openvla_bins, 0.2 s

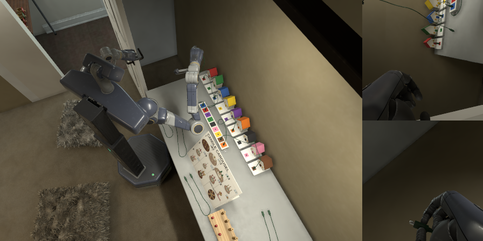R 97 -416 1420, 26 -34 90, -4 -94 -35, 0, tips 18 35 106, 19 56 108, 6 45 63, -10 43 56, -22 42 51. L -341 -446 1634, 7 -23 97, -100 -5 6, 12, tips 18 -28 106, 18 -65 107, 7 -44 75, -10 -41 66, -21 -39 59. Base. Camera 1607, -3 -45 -89

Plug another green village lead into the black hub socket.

145 163 147 105 153 151 0 128 129 127 128 127 128 128 128 128 128 128 128 128 128 128 128 128 128 128 128 128 32 128 128 128 128 128 128 128 128 128 128 128 128 128 128 128 128 128 128
